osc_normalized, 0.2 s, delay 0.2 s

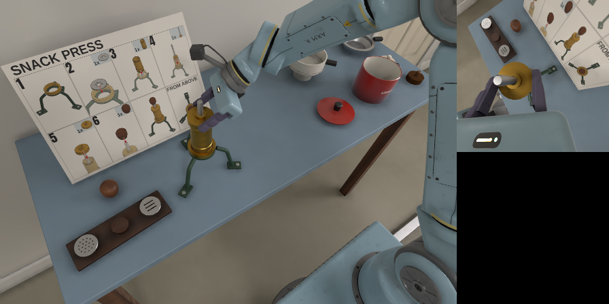R 577 142 203, 29 68 -68, 92 -39 1, 58. Camera 171 380 678, 46 -37 -81, -58 -82 5

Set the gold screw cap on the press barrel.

[-0.001, 0.006, -0.006, 0.000, 0.000, 0.000, -1.00]
